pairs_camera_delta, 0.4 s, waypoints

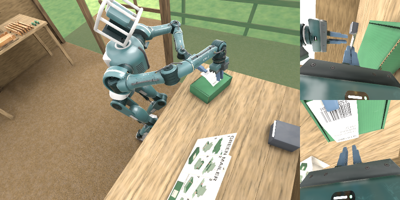R 422 -133 971, 32 69 65, 77 -59 25, 15. L 353 -185 1035, 64 65 -41, 7 49 87, 0. Base. Camera 1744, -16 -57 -80

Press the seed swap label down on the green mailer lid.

R: position x=-1 y=+21 z=+46 rotation rx=-0.1 ry=-0.3 rz=-0.3 grip=+13 | L: position x=+9 y=+23 z=+33 rotation rx=+0.5 ry=-0.9 rz=-0.1 grip=+1 | base forward=+0 left=+0 turn_left=+0.0
